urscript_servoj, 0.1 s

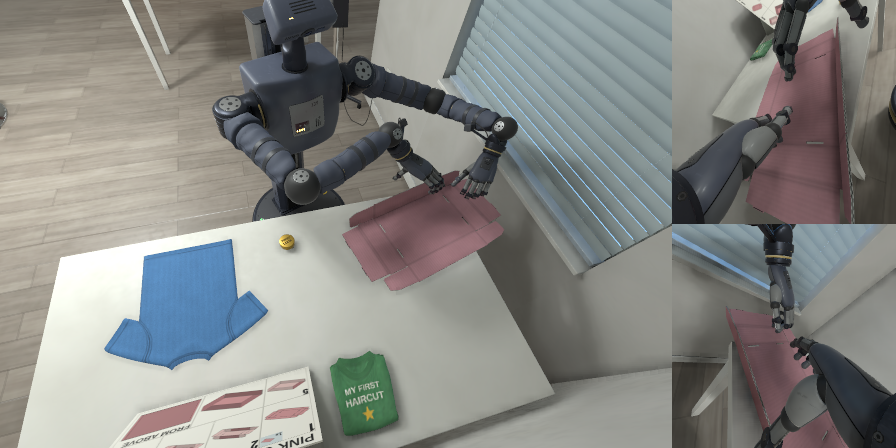R joints 89 -5 -87 93 48 -74 66, 468 222 884, 12 7 -99, 79 60 14, 96, tips 17 -29 115, 25 129 110, 4 114 117, -14 103 112, -30 95 97. L joints 50 59 -30 79 94 -87 -50, 552 398 845, -1 1 -100, -50 86 1, 0, tips 65 -96 79, 23 -81 105, 5 -84 111, -13 -78 106, -32 -69 91. Torso joints 551. Base. Camera 856 -403 1677, -42 32 -85, 54 84 5
servoj([1.5458, -0.0913, -1.5113, 1.6278, 0.8405, -1.2845, 1.1466]) # right
rq_move(0) # right
set_thumb([0.017, -0.029, 0.115]) # right
set_index([0.025, 0.129, 0.110]) # right
set_middle([0.004, 0.114, 0.117]) # right
set_ring([-0.014, 0.103, 0.112]) # right
set_little([-0.030, 0.095, 0.097]) # right
servoj([0.8722, 1.0268, -0.5167, 1.3774, 1.6374, -1.5111, -0.8783]) # left
rq_move(255) # left
set_thumb([0.065, -0.096, 0.079]) # left
set_index([0.023, -0.081, 0.105]) # left
set_middle([0.005, -0.084, 0.111]) # left
set_ring([-0.013, -0.078, 0.106]) # left
set_little([-0.032, -0.069, 0.091]) # left
set_torso([0.551])
set_base([0.000, 0.000, 0.0000])

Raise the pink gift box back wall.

servoj([1.5650, -0.0213, -1.4934, 1.5973, 1.0009, -1.1633, 0.9196]) # right
set_thumb([0.017, -0.032, 0.113]) # right
set_index([0.025, 0.133, 0.108]) # right
set_middle([0.004, 0.119, 0.118]) # right
set_ring([-0.014, 0.107, 0.113]) # right
set_little([-0.031, 0.099, 0.097]) # right
servoj([0.9077, 0.9890, -0.5317, 1.3441, 1.5720, -1.4620, -0.7890]) # left
set_thumb([0.064, -0.096, 0.080]) # left
set_little([-0.031, -0.068, 0.091]) # left
set_torso([0.552])
set_base([0.000, 0.000, -0.0001])
